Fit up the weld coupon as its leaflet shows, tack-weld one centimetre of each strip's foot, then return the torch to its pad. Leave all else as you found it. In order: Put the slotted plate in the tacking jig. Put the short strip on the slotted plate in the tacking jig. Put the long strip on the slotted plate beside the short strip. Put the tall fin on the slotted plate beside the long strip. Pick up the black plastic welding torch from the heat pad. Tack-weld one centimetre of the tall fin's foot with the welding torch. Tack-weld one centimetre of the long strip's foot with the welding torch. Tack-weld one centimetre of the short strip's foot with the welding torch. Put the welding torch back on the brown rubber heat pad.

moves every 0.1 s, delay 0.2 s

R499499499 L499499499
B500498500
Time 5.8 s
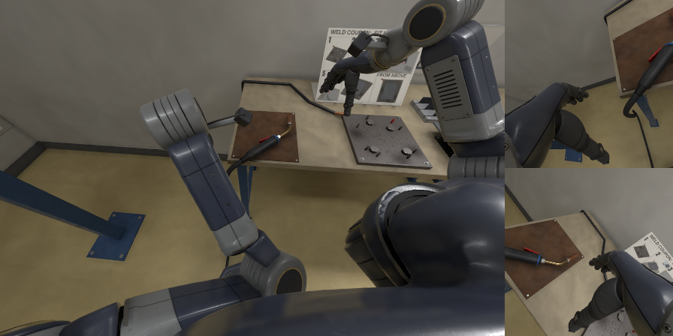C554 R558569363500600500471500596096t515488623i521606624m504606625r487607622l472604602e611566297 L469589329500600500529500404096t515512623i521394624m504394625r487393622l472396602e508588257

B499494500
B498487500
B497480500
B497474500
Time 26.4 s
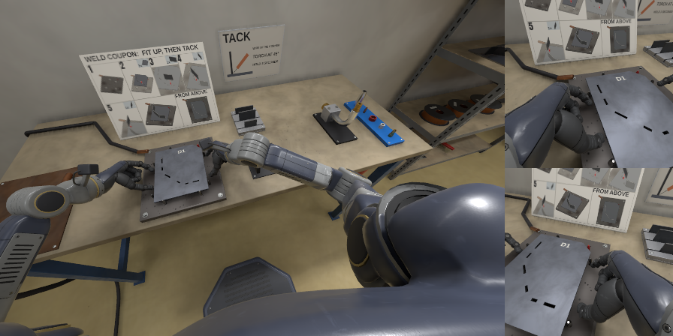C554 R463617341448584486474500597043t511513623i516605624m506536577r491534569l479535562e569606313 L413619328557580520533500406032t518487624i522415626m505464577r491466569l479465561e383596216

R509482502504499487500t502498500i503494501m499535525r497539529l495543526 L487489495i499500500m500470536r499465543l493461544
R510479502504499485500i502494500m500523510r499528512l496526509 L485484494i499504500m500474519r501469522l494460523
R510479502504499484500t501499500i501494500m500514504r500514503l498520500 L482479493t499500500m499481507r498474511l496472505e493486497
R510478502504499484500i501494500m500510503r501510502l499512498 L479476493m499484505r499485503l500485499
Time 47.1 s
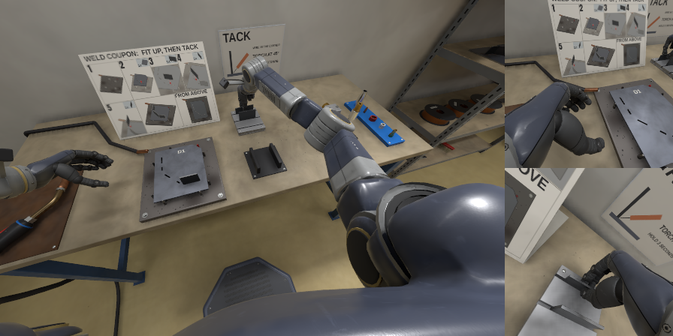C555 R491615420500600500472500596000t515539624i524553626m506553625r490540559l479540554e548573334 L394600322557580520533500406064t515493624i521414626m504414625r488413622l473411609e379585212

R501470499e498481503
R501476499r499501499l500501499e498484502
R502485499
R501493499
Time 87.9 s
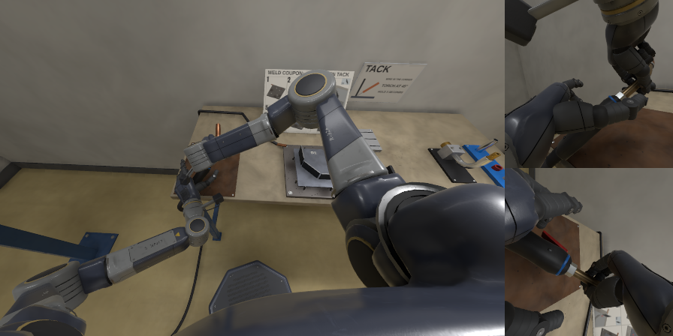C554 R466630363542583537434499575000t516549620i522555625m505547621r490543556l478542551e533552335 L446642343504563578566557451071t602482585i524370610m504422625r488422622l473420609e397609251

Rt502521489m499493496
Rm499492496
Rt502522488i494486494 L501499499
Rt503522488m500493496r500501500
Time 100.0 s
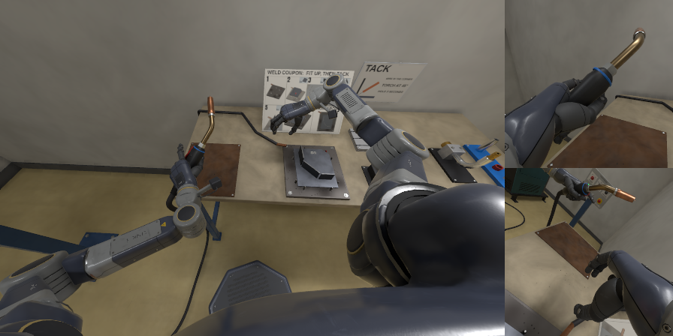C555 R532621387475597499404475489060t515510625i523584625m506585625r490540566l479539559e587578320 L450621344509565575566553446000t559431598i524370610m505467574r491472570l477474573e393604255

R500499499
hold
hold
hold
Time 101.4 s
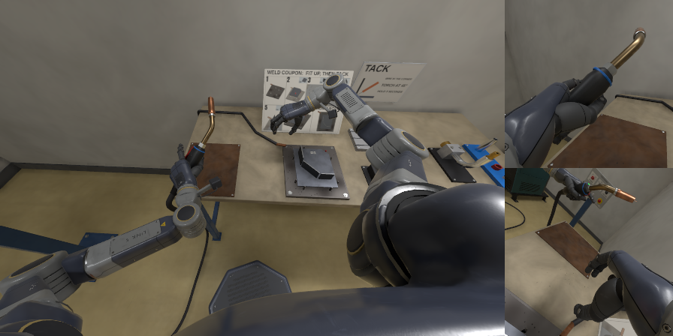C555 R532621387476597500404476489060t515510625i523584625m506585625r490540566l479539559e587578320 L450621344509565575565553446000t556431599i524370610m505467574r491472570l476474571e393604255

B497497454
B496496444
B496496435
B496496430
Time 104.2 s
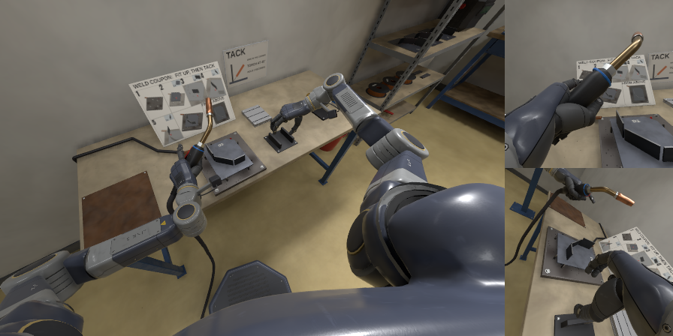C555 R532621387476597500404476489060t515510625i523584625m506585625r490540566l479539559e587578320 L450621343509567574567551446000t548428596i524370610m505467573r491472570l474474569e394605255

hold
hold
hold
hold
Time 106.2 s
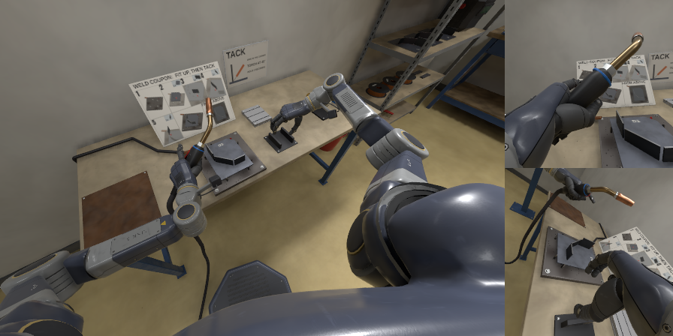C555 R532621387476597500404476489060t515510625i523584625m506585625r490540566l479539559e587578320 L450621344509566574567551446000t546428595i524370610m505467573r491472570l474474569e394605255

hold
hold
R499500498 L496497494496502499500
R498500498 L491497489493504498500
R497500498 L486497484490506497500
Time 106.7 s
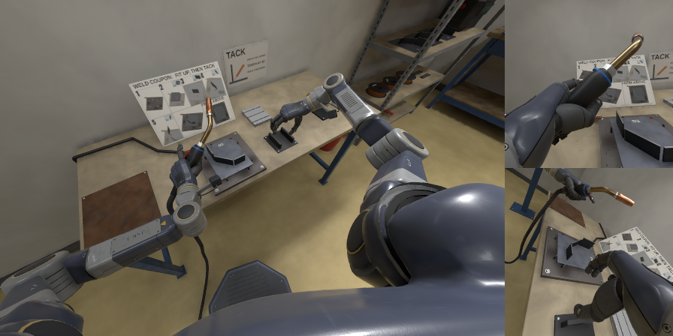C555 R532621387476597500404476489060t515510625i523584625m506585625r490540566l479539559e587578320 L450621344509566574567551446000t546428595i524370610m505467573r491472570l474474569e394605255

R497500498 L482496480487507496500e473475477
R497501497 L480496478485508495500e471468475
R498501497 L480497478484509494500e472462474
R498501498 L481497481483509494500e473458476
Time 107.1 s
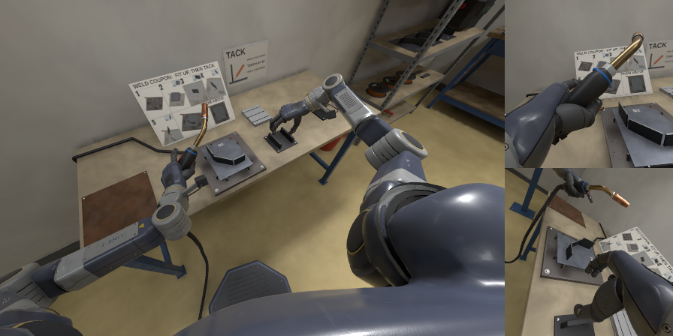C555 R531622387475597499404476489060t515510625i523584625m506585625r490540566l479539559e587579320 L445621338518575564566539436000t546428595i524370610m505467573r491472570l475474569e386599247

R498502499 L482497484483509494500e477453481
R497503498 L482497486484508494500e480448485
R497502498 L481498487484508494500e485443490
R497502498 L481499489483508494500e488436496
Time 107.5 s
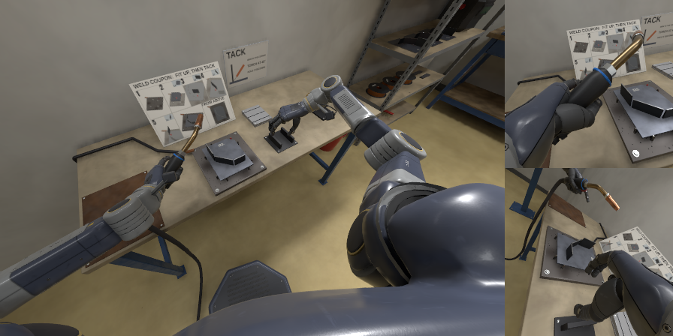C555 R530623387476597500404476489060t515510625i523584625m506585625r490540566l479539559e586579320 L437621329533584542560516421000t546428595i524370610m505467574r491472570l475474569e376583236

R497502498 L481499492483508494500e493437503
R497502498 L481499495484508495500e499439508
R497502498 L480499498484507495500e502454511
R497502498 L480500501484507495500e501481509
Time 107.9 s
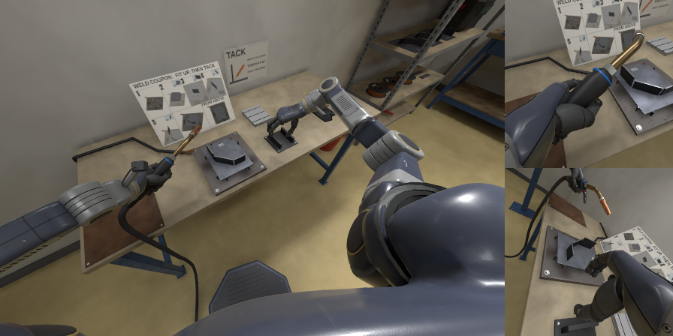C555 R528625387476597499404476489060t515510625i523584625m506585625r490540566l479539559e586580320 L430623324546587517550490414000t546427595i524370610m505467574r491472570l475473569e371559232

R498501498 L481501502485508494500e501499513
R498502498 L482503503484508494500e500507516
R498502498 L482504505484509495500e501512522
R498502498 L483506507484509495500e503516529
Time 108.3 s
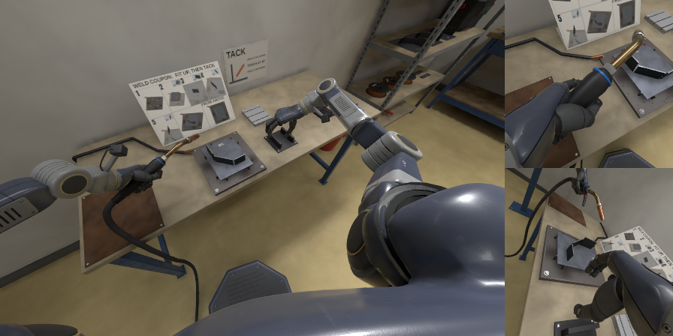C555 R527625387476597500404476489060t515510625i523584625m506585625r490540566l479539559e585581320 L421624323555583493539467414000t546427595i524370610m505467574r491472570l475473569e371549235

R498501499 L484507509484509495500e505514533
R499501499 L485510511485509495500e509513539
R499501498 L486512513485509495500e513515543
R499501498 L488512514485509495500e518514546
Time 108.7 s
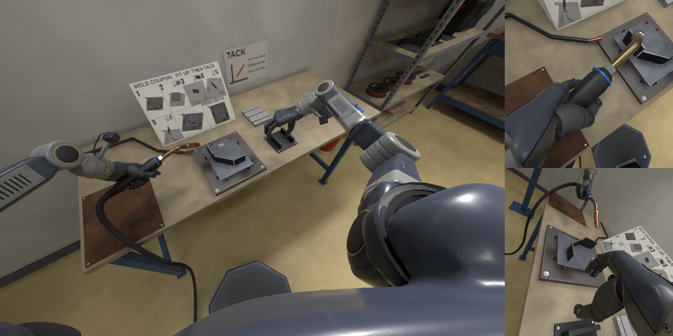C555 R526627387476597500404476488060t515510625i523584625m506585625r490540566l479539559e585581321 L414627326562572468524444421000t546427595i524370610m505467574r491472570l475473569e372557246

R499500499 L490510513487508496500e521513545
L492508510490507498500t500500502e521508536
R500501498 L494506506493506500500t498499500e517506527
R500500497e497499502 Lt497498498e509502516
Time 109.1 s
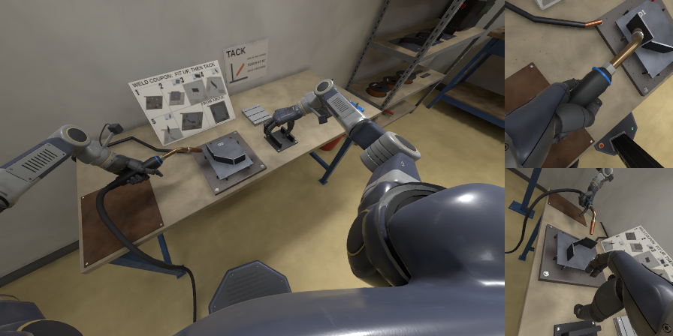C555 R525626387476597500404476489060t515510625i523584625m506585625r490540566l479539559e585581320 L409631331564556448509427432000t546427595i524370610m505467574r491472570l475473569e379563263

L499498500499503502500t498499498
L499497499t498499498
hold
hold
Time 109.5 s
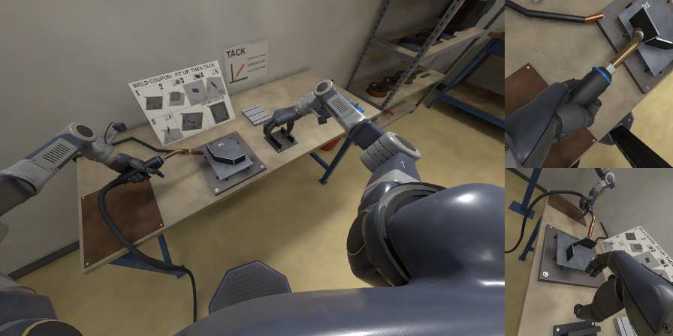C555 R525627386476597500404476489060t515510625i523584625m506585625r490540566l479539559e585581320 L408633333564551443505423436000t544427595i524370610m505467574r491472570l475473569e383566269

hold
R501499500
hold
hold
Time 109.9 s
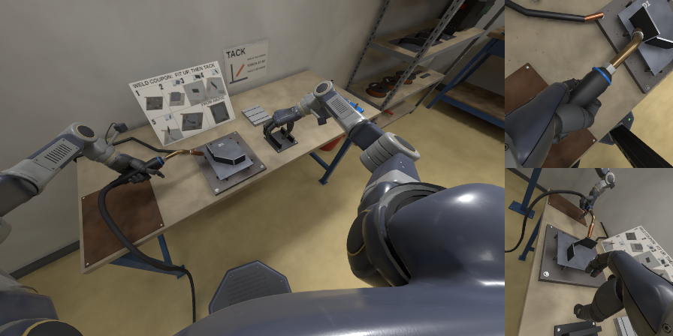C555 R525627386476597500404476489060t515510625i523584625m506585625r490540566l479539559e585581320 L408634333564551442505423437000t544427594i524370610m505467574r491472570l475473569e383566270

hold
hold
hold
L503502502499504502500
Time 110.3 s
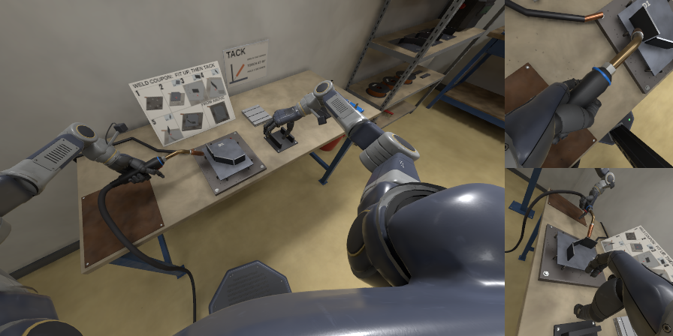C555 R525627387476597500404476488060t515510625i523584625m506585625r490540566l479539559e585581321 L408634333564551442505423437000t544427594i524370610m505467574r491472570l475473569e383566270

L507507505498506503500
L508508506
L506506505500504503500
L503502502
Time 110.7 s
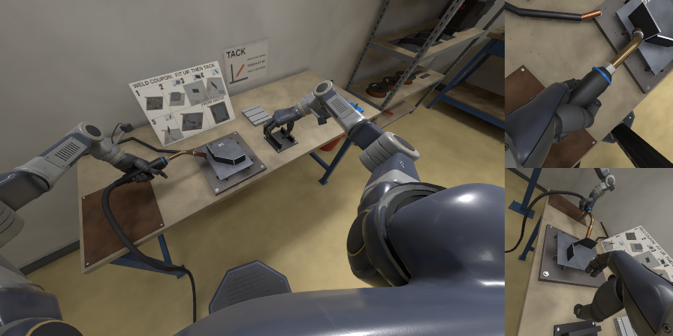C555 R525627387476597500404476488060t515510625i523584625m506585625r490540566l479539559e585581321 L410636334562551440504422438000t544427594i524370610m505467574r491472570l475473569e385567273

L501499499500503502500
hold
L499498499
hold
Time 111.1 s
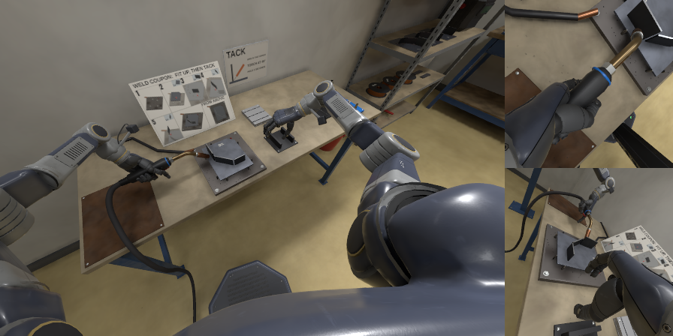C555 R525627387476597500404476489060t515510625i523584625m506585625r490540566l479539559e585581321 L411638335561551439504421438000t544427594i524370610m505467574r491472570l475473569e387568275

hold
L499497500
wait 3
Lt499499502i499505504r501498496
Lt499498501i498511507
Lt498497499i499513508
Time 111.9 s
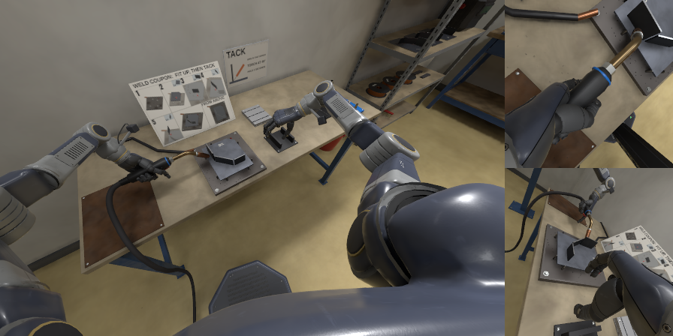C555 R525627387476597500404476489060t515510625i523584625m506585625r490540566l479539559e585581321 L411638336561551439504421438000t544427594i524370610m505467574r491472570l475473569e387568276

Lt497497496i499514507r500499495
Lt497498497i500514506
Lt498499498i499514505
Lt498500498i500514504
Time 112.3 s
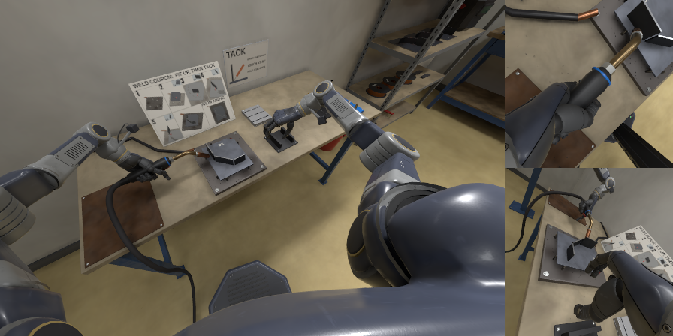C555 R525627387476597500404476489060t515510625i523584625m506585625r490540566l479539559e585581321 L411638336561551439504421438000t543427595i523384618m505467574r491471571l475473569e387568275

Li499515503
Li500515503
hold
hold
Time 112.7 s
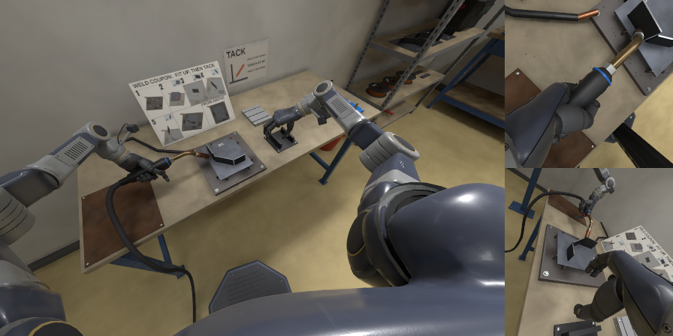C555 R525627387476597500404476489060t515510625i523584625m506585625r490540566l479539559e585581321 L411638336561551439504421438000t541427593i522399623m505467574r491472570l475473569e387568275

Lt500499504i499515501
Lt500498504
Lt499497503i499512501
Lt498495500i499506501
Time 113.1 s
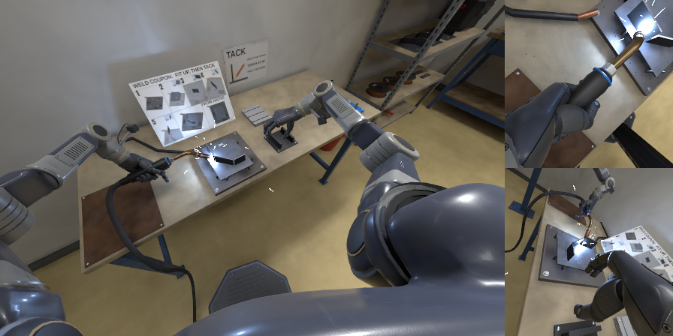C555 R525627387476597500404476489060t515510625i523584625m506585625r490540566l479539559e585581321 L411638336561551439504421438000t541428594i522406625m505467574r491472570l475473569e387568275

Lt496493496i500504501
Lt496492493
hold
hold
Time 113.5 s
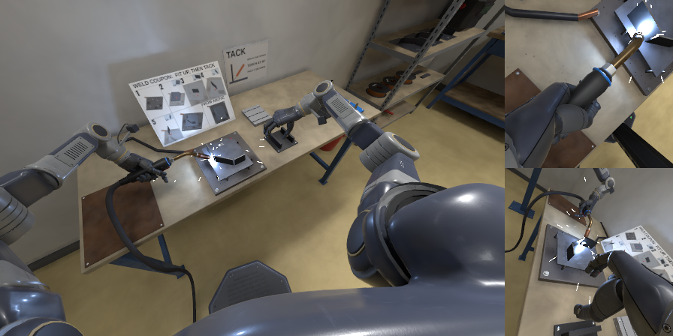C555 R525627387476597500404476489060t515510625i523584625m506585625r490540566l479539559e585581321 L411638336561551439504421438000t541429600i521410625m505467574r491472570l475474569e387568275

hold
hold
hold
hold
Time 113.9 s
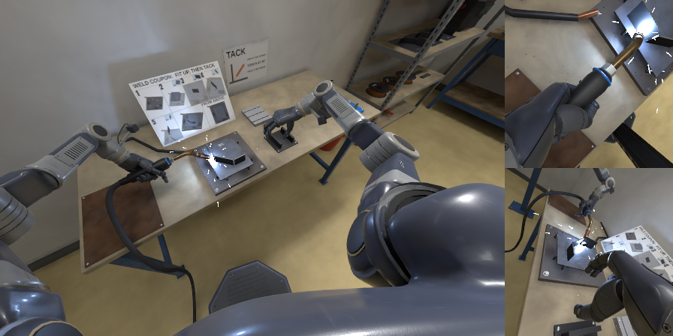C555 R525627387476597500404476489060t515510625i523584625m506585625r490540566l479539559e585581321 L411638336561551439504421438000t539427597i521410625m505467574r491472570l475474569e387568275

hold
hold
hold
hold
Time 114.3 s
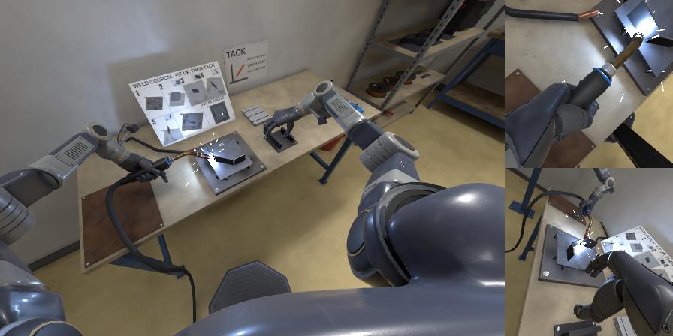C555 R525627387476597500404476489060t515510625i523584625m506585625r490540566l479539559e585581321 L411638336561551439504421438000t539427597i521410625m505467574r491472570l475474569e387568275

hold
hold
hold
hold
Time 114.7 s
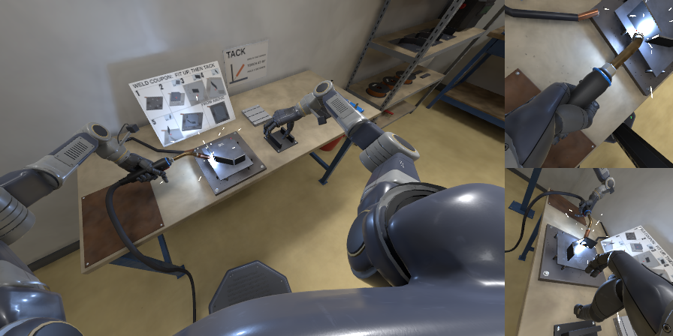C555 R525627387476597500404476489060t515510625i523584625m506585625r490540566l479539559e585581321 L411638336561551439504421438000t539427597i521410625m505467574r491472570l475474569e387568275

hold
hold
hold
hold
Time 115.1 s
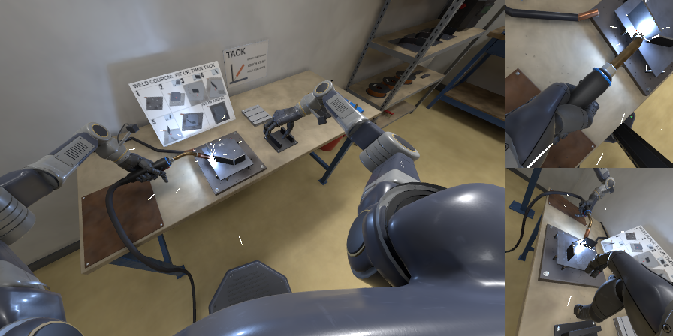C555 R525627387476597500404476489060t515510625i523584625m506585625r490540566l479539559e585581321 L411638336561551439504421438000t539427597i521410625m505467574r491472570l475474569e387568275

hold
hold
hold
hold
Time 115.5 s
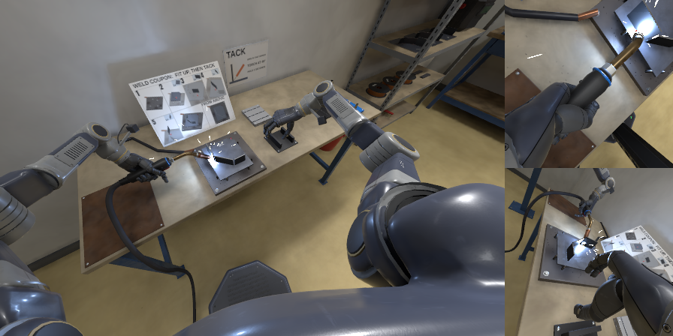C555 R525627387476597500404476489060t515510625i523584625m506585625r490540566l479539559e585581321 L411638336561551439504421438000t539427597i521410625m505467574r491472570l475474569e387568275

hold
hold
hold
hold
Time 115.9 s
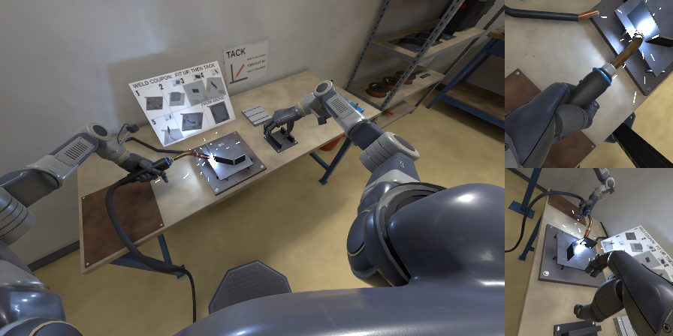C555 R525627387476597500404476489060t515510625i523584625m506585625r490540566l479539559e585581321 L411638336561551439504421438000t539427597i521410625m505467574r491472570l475474569e387568275

Lt504500501i500502500
Lt501500501i500498501
Lt498499498i501485497
Lt498498497i502486497
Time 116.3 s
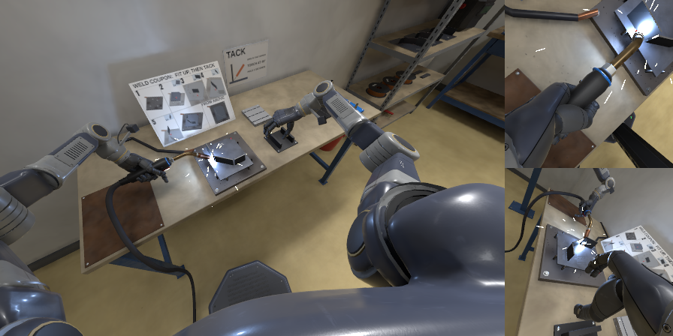C555 R525627387476597500404476489060t515510625i523584625m506585625r490540566l479539559e585581321 L411638336561551439504421438000t540427597i521409625m505467574r491472570l475474569e387568275

Lt498498497i503486496
Lt498498497i504486495
Lt498498497i503486494
Lt498498497i501487493
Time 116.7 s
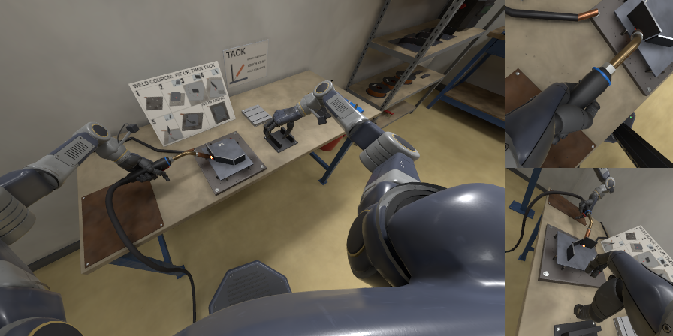C555 R525627387476597500404476489060t515510625i523584625m506585625r490540566l479539559e585581321 L411638336561551439504421438000t540428597i523392621m505467574r491472570l475473569e387568275

Lt498498496i500487492
hold
hold
hold
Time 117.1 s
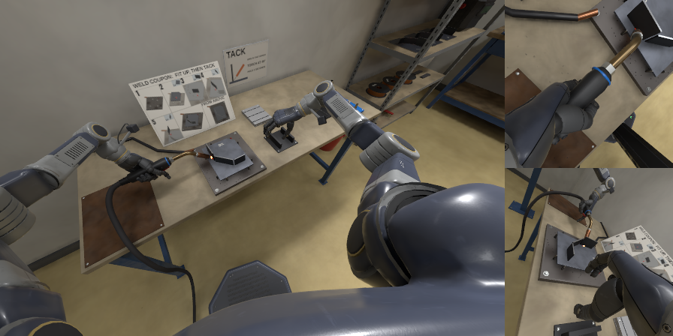C555 R525627387476597500404476489060t515510625i523584625m506585625r490540566l479539559e585581321 L411638336561551439504421438000t538427594i525375613m505467574r491472570l475473569e387568276

L496493492500501501500
L495488485499498500500e488491483
Re496499502 L503488475500494501500e479488470
L515491465500490501500e476488459
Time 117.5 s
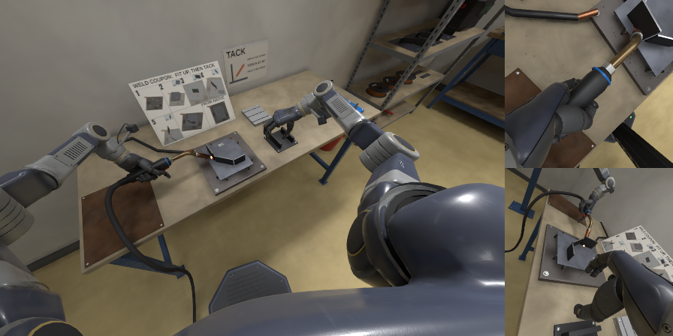C555 R525627387476597500404476489060t515510625i523584625m506585625r490540566l479539559e585581320 L411637334561550439504421439000t538426592i525370610m505467574r491472570l475473569e386568274

L525492462500487501500e478489454
L532495461500486501500e482489455
L538495466500485501500e487487461
L541496470499484501500e492488471
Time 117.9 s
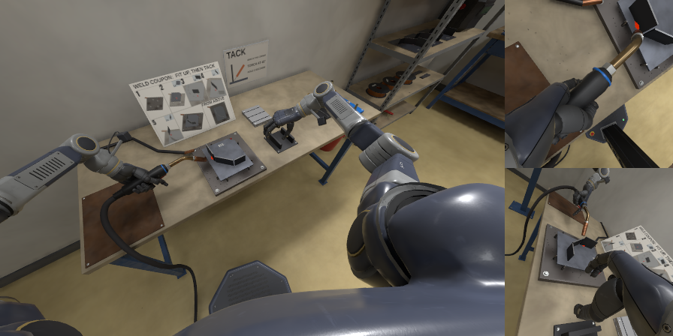C555 R525628387476597500404476488060t515510625i523584625m506585625r490540566l479539559e585582320 L417634322570550449513421440000t538426592i525370610m505467574r491472570l475473569e376564257

L544497475499484501500e495487480
L545498479499483501500e498485492
L547499484499484502500e500482505
L547500489499485502500e504481520
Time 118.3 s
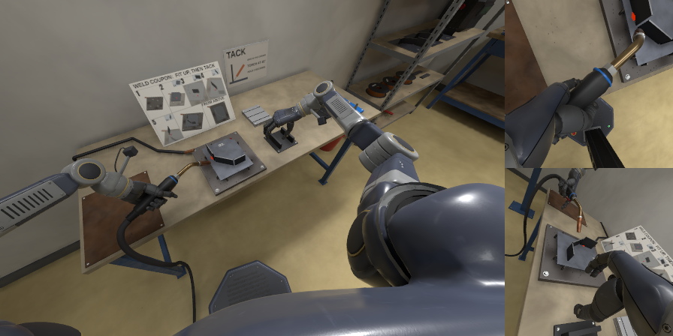C555 R525628387476597500404476489060t515510625i523584625m506585625r490540566l479539559e585582321 L435633310580550467527421445000t537427593i525370610m505467574r491471570l474473569e372559243

L544501495499486501500e507481530
L539501499498487501500e510483536
L530500500498491501500
L520500499499494501500
